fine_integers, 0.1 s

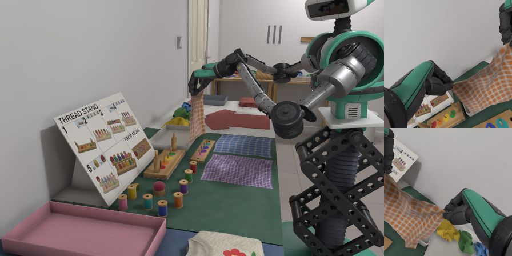R 605 -128 260, 40 13 -91, 90 13 42, 0, tips 14 39 125, 19 50 125, 4 47 125, -13 47 122, -27 48 110. L 599 73 260, 41 -13 -90, -90 10 -42, 0, tips 14 -43 124, 20 -52 126, 4 -46 125, -13 -47 122, -28 -49 109. Base. Camera 331 1307 496, 21 -93 -30, -97 -22 1
60452,-12796,26043,18548,21863,5421,0,1432,3907,12480,1938,5000,12535,428,4696,12511,-1279,4697,12194,-2723,4840,10966,59852,7292,26046,-18876,21548,-5525,0,1402,-4322,12409,2006,-5154,12593,369,-4557,12454,-1290,-4699,12206,-2776,-4864,10947,0,0,0

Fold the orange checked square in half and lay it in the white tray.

62361,-12801,25702,18538,21845,5440,0,1713,5855,11739,1999,3857,12074,476,4275,12313,-1279,4691,12194,-2714,4838,10966,61762,7286,25707,-18870,21524,-5557,0,1698,-6012,11753,1953,-3983,12161,437,-4174,12250,-1289,-4740,12204,-2774,-4928,10946,4,-26,0
